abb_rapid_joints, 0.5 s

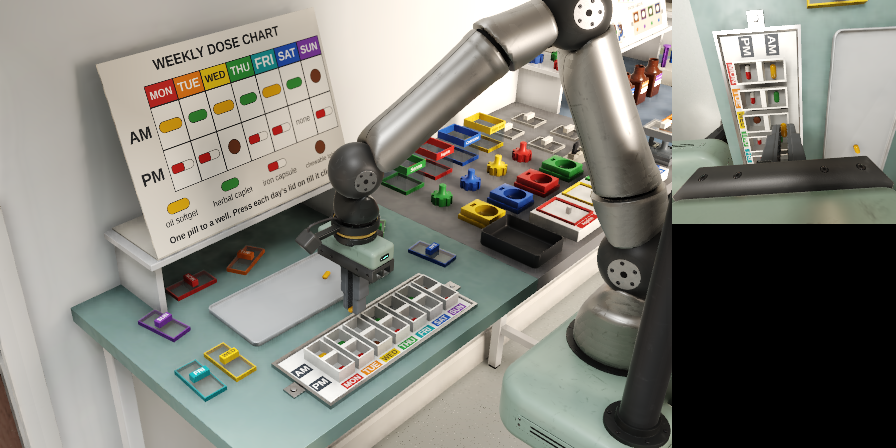R joints -6 19 51 116 -18 53 -25, 317 323 912, 1 0 -100, 100 3 1, 9. Torso joints 420. Base. Camera -356 1006 1616, 62 -60 -51, -70 -72 -1
MoveAbsJ [-6.1,18.8,50.6,116.1,-18.4,52.9,-25.1], vmax, fine, tool0;
g_MoveTo 8.6;
Set_torso [420.3];
Set_base [0.0,0.0,0.0];

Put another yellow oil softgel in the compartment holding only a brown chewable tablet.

MoveAbsJ [-8.2,19.9,49.5,118.0,-19.8,50.3,-21.6], vmax, fine, tool0;
g_MoveTo 7.3;
Set_base [-0.1,0.0,0.0];
